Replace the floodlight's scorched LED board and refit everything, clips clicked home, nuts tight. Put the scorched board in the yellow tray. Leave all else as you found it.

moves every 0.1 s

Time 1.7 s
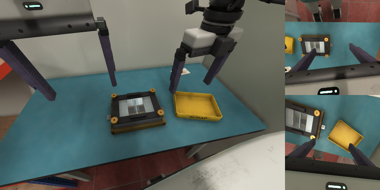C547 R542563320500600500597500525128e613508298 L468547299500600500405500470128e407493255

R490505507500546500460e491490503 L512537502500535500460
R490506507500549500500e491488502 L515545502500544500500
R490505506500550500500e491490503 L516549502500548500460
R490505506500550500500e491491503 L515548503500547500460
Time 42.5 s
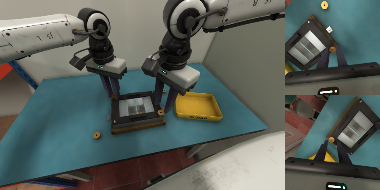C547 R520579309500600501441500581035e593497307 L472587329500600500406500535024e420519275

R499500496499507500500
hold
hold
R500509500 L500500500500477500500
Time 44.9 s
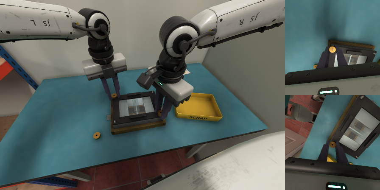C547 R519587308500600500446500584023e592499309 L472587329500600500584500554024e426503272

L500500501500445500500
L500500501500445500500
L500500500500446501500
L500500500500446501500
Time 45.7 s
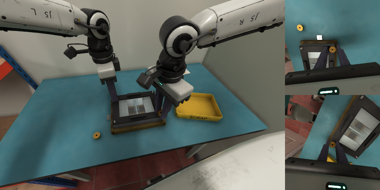C547 R519587308500600500446500584023e592499309 L472587329500600500467500594034e433496269

L500500500500499501500
hold
hold
hold
hold
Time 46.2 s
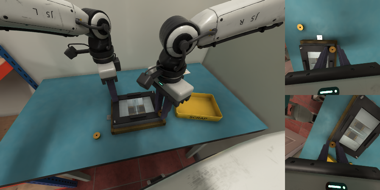C547 R519587308500600500446500584023e592499309 L472587329499600500465500594034e434495270

R500500500500477500500 L500499500500523500500
R500500500500454500500 L500500500500546500500
R500500500500446500500e503508503 L500500500500554500500
R500500500500446501500 L500500500499555500500
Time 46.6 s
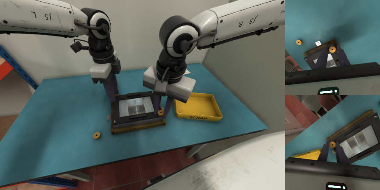C547 R519587308500600500415500553023e592502310 L472587329499600500509500600034e430499270

R500500500500446501500 L499500500499555500500
R500500500500446500500e502508504 L500501500500554499500
R500500500500446500500 L500500500500554499500
R500500500500446500500 L500500500500554500500
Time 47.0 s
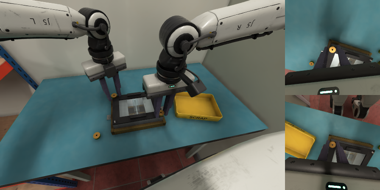C547 R519587308500600500407500464023e593506312 L472587329500600500586500552034e426504272

R500500500500445500500e502508503 L500500501500554500500
R500500500500445500500 L500500500500554500500
R500500500500446500500e502506502 L500500500500554500500e496506501
R499500500500446500500 L500500500500554500500
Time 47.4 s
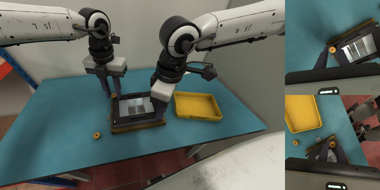C547 R519587308500600500464500407023e594510313 L472587329500600500596500472034e424508273

R499500500500445500500 L500500500500554500500
R499500500500445500500e501506502 L500501500500555500500
R499500500500446500500 L500500500500555499500
R499500500500446500500 L500500499500554500500
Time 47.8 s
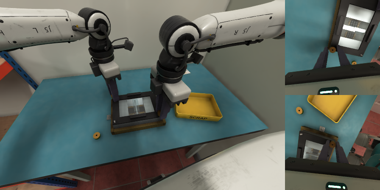C547 R519587308500600500544500410023e594513314 L472587330500600500544500410034e422512274

R499500499500445500500e501506502 L500500500500554500500
R499500499500445500500 L500500500499554500500
R499500499500446500500 L499500500499554500500
R500500499500446500500e500505501 L500500500500554500500e499504501
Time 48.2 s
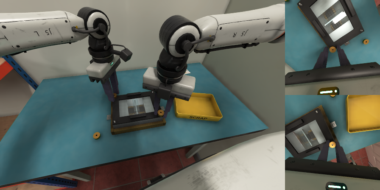C547 R519586308500600501596500472023e594516315 L472586329500600500464500407034e421516275

R500500499500445500500 L500500500500554500500
R500500499500445500500 L500500500500555500500
R500500499500446500500e500504501 L500500500500555500500
R500500499500446500500 L500500500500554500500
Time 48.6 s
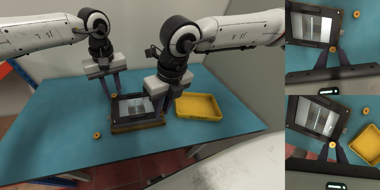C547 R519586308499600500586500552023e594518316 L472586329500600500407500463034e420518275

R500500499500445499500 L500500500500554500500
R500500499500449499510e498504502 L500500500500551500480
R500500499500467500500 L500500499500533500500
R500500500500489500500 L500500499500510500500
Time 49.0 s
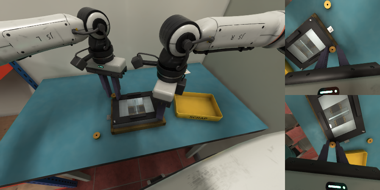C547 R519586308499600500533500594031e594520316 L472586329500600500405500531024e420520275

R500500500500519500500 L500500500500481500500
R500500500500543500500 L500500500500458500500e502491499
R500500500500553500500 L500500500500447500500
R500500500500554500500e499492498 L500500500500445500500
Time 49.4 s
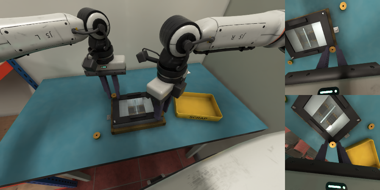C547 R519586308499600500575500566033e594519316 L472587330500600500402500480024e420518275

R500500500500554500500 L500500500500446500500
R500500500500554500500 L500500500500446500500
R500500500499554500500e501493498 L500500500500446500500
R500500500499555500500 L501500500500446500500
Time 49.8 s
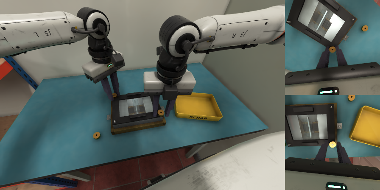C547 R519586308500600500600500501033e594516315 L472586329500600500439500420024e421515275

R500500500500555500500 L501500500500445500500
R500500500500554500500 L501500500500445500500
R500500500500554500500e500493498 L501500500500446500500
R500500501500554500500 L501500500500446500500
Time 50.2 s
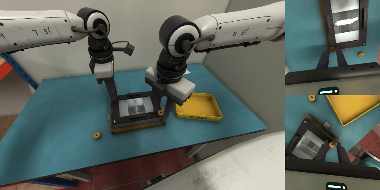C547 R519586308500600500560500420033e594513315 L472586329500600500528500404024e421513274

R500500501500554500500e500492497 L501500500500446500500e505490499
R500500500500555500500 L501500501500446500500
R500500500500555500500 L501500501500446500500
R500500500500554500500e501492497 L501500501500445500500
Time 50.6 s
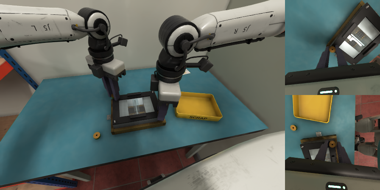C547 R519586308500600500481500402033e594511314 L472586329500600500589500455024e423509273

R501500500500554500500 L500500501500445500500
R500500500500554500500 L500500501500446500500
R500500500500554500500e500491496 L500500501500446500500e507488497
R500500501500554500500 L500500501500445500500
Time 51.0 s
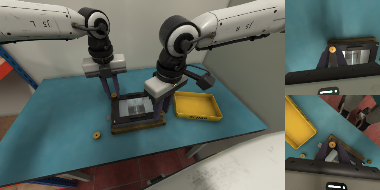C547 R519587308500600500421500438033e593507312 L472586329500600500597500525024e425505272

R500500500500554500500 L500500501500445501500
R500500500500555500500e498490496 L500500501500446501500
R500500500500555500500 L500500501500446501500
R500500500500554500500 L500500501500446501500
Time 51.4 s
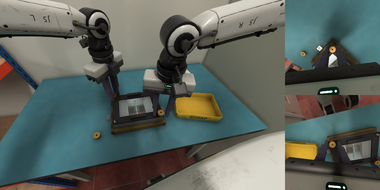C547 R519586308500600500401500517033e593503311 L472586329500600500547500588024e429500271

R500500500500554500500 L500500500500446501500
R500500500500551500481e497489495 L500500500500449501510
R500500500500533500500 L500500500500466500500
R500500500500514500500 L500500500500486500500
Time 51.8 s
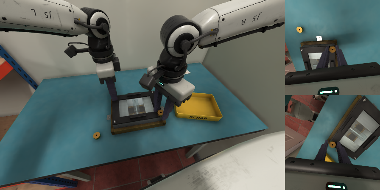C547 R519586308499600500443499582025e592499309 L472586330500600500469500595024e432496270

L500500500500496500500
hold
hold
hold
hold
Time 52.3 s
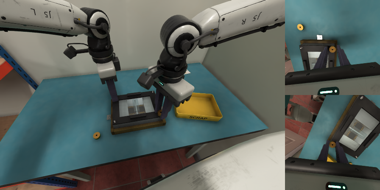C547 R519586308499600500445499584023e592499309 L472586329500600500466500594034e432496270

R500500500500477500500 L500500500500523500500
R500500500500454500500 L500500500500546500500
R500500500500447499500e501508505 L500500500500554500500
R500500500500446500500 L499500500500554500500
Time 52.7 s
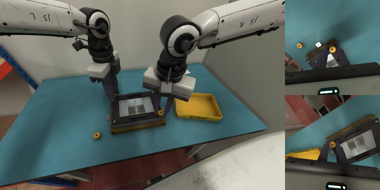C547 R519586308500600500406500534023e593502310 L472586329500600500530500595034e429500271

R500500500500446500500 L500500500500554500500
R500500500500446500500e501507503 L500500500500554500500e494508502
R500500500500445500500 L500500500500554500500
R500500500500445500500 L500500500500554500500
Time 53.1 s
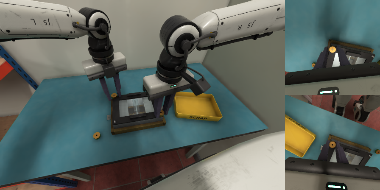C547 R519586308500600500411500454023e593506312 L472586329500600500590500543034e426504272

R500500500500446500500 L500500501500555500500
R500500500500446500500e500506502 L500500500500555500500
R500500500500446500500 L500500500500554500500
R499500500500446500500 L500500500500554500500
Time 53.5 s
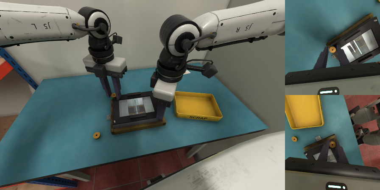C547 R519586308500600500464500407023e594510313 L472586329499600500596501472034e424508273

R499500500500445500500e500506503 L500500500500554499500
R499500500500445500500 L500500500500554500500
R499500500500446500500 L500500500500554500500e498505501
R499500500500446501500 L500500500499554500500
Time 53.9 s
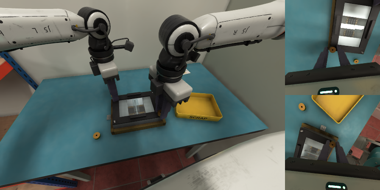C547 R519586308500600500553500415023e594513315 L472586329500600500535500406034e422512274

R499500500500445501500e501505501 L499500500499554500500
R499500500500445500500 L500501500500555500500
R499500499500446500500 L500500500500555500500
R500500499500446500500e502505501 L500500500500554500500
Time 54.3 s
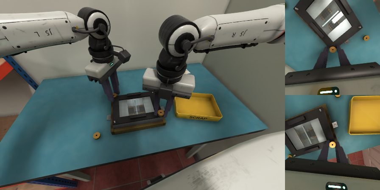C547 R519586308500600500598500482023e594516315 L472586330500600500455500411034e421515275

R500500499500445500500 L500500499500554500500
R500500499500445500500 L500500499500554500500
R500500499500446500500e500506502 L500500500500554500500
R500500499500446500500 L500500500500554500500
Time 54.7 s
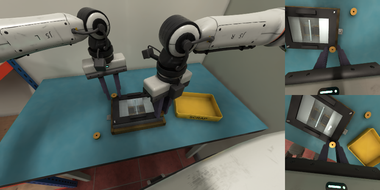C547 R519586308500600500580500560023e594518316 L472586329500600500404500472034e420519275

R500500499500446500500 L500500500500555500500
R500500500500449500510e499505501 L500501500500551500480
R500500500500466500500 L500500500500533500500
R500500500500489500500 L500499500500510501500
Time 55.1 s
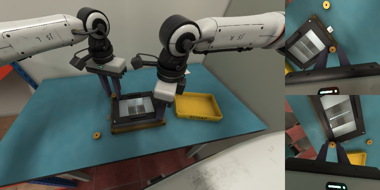C547 R519586308500600500531500595033e594520317 L472586329500600500405500532034e419521275

R500500500500519500500 L500500500500481501500e503494500
R500500500500543500500 L500500500500458500500
R500500500500553500500e500493498 L500500500500448500500
R500500500500554500500 L500500500500446500500
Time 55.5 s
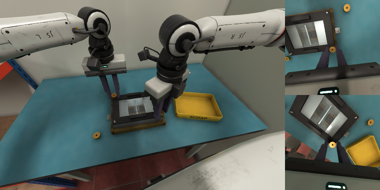C547 R519586308500600500575500567033e594519316 L472586329499600500402499481023e420518275

R500500500500554500500 L500500500500445500500
R500500500500555500500e502492498 L500500500500445500500
R500500500500555500500 L500500500500446500500
R500500500500554500500 L500500500501446500500e501491498
